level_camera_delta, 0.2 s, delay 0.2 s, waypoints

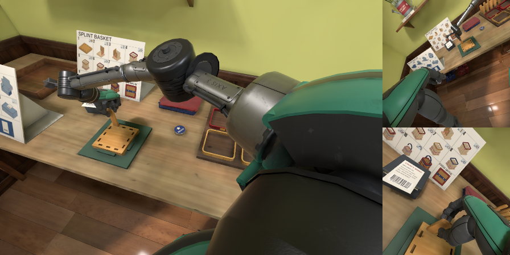R -314 450 494, 0 100 3, 26 -3 96, 16, tips 15 31 124, 23 62 126, 6 62 126, -10 41 59, -22 41 53. L -561 79 -156, -1 100 -1, -9 -1 -100, 96, tips 15 12 123, 21 -106 124, 4 -106 125, -13 -107 122, -28 -104 102. Base. Head -44 45. Camera 566, 3 73 68, 100 -4 0

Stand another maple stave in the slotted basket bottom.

R502481500500500500504t500498500i500502500m500502500r500499507l500500504 L500500500500499500500 B500500500
